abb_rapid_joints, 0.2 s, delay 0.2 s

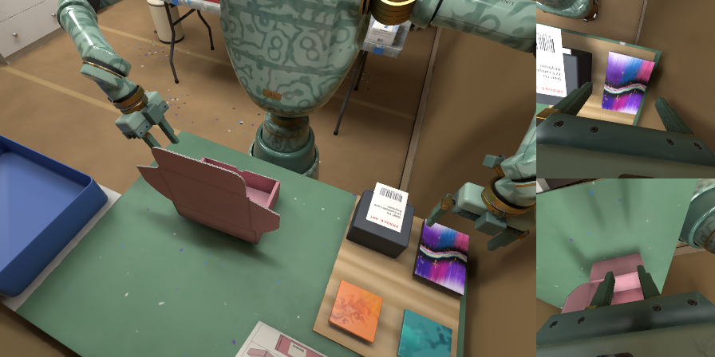R joints 83 49 -88 108 115 -79 -15, 450 -148 950, -2 38 -92, -100 -6 0, 40. L joints 58 88 -65 98 113 -90 34, 378 536 933, 1 1 -100, 4 100 1, 110. Torso joints 346. Base. Camera 779 269 1474, -53 -23 -81, -42 91 1
T_ROB_R: MoveAbsJ [82.8,48.9,-87.7,107.5,115.1,-79.2,-15.2], vmax, fine, tool0;
T_ROB_R: g_MoveTo 40.1;
T_ROB_L: MoveAbsJ [57.5,88.4,-65.2,97.8,113.1,-90.1,34.2], vmax, fine, tool0;
T_ROB_L: g_MoveTo 109.8;
Set_torso [345.7];
Set_base [0.0,0.0,0.0];

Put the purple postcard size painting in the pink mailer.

T_ROB_L: MoveAbsJ [53.2,85.7,-67.8,94.3,108.0,-81.4,30.2], vmax, fine, tool0;
Set_base [0.0,0.1,0.0];
